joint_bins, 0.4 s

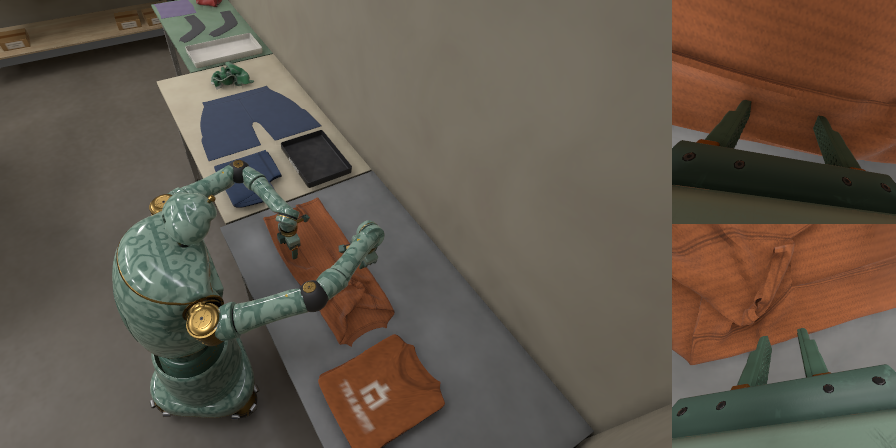R joints 118 20 -104 50 -99 104 -4, 679 -176 930, 0 17 -99, 1 99 17, 33. L joints 104 23 -95 102 -126 104 47, 501 64 821, 1 1 -100, 0 -100 -1, 77. Torso joints 189. Base. Camera 160 -848 2193, 32 54 -78, 88 -47 4

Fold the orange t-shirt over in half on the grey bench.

128 128 128 128 128 128 128 76 129 124 127 111 131 126 116 179 128 128 128 128
